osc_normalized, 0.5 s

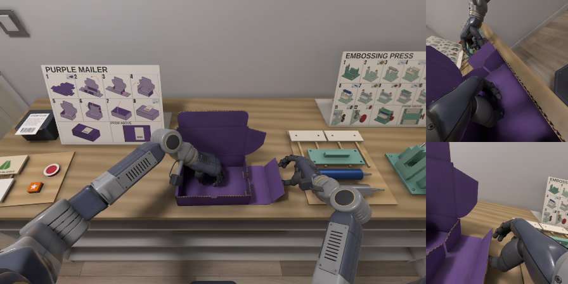R 480 -235 55, 31 44 -84, 95 -18 26, 42, tips 18 17 125, 23 74 126, 6 75 126, -10 40 66, -21 39 60. L 466 13 17, 0 0 -100, -4 100 0, 18, tips 16 -31 123, 23 -64 125, 6 -64 125, -10 -41 65, -22 -40 58. Base. Head 0 50. Camera 107 0 658, 64 0 -76, 0 -100 0

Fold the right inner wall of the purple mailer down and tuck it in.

[-0.005, 0.140, -0.209, 0.119, -0.025, 0.131, 0.15, 0.000, 0.000, 0.000, 0.000, 0.000, 0.000, 0.000, 0.000, 0.000, 0.000, 0.000, 0.000, 0.000, 0.000, 0.000, -0.002, 0.001, 0.001, 0.000, 0.000, 0.000, 0.50, 0.000, 0.000, 0.000, 0.000, 0.000, 0.000, 0.000, 0.000, 0.000, 0.000, 0.000, 0.000, 0.000, 0.000, 0.000, 0.000, 0.000, 0.000, 0.000, 0.000]
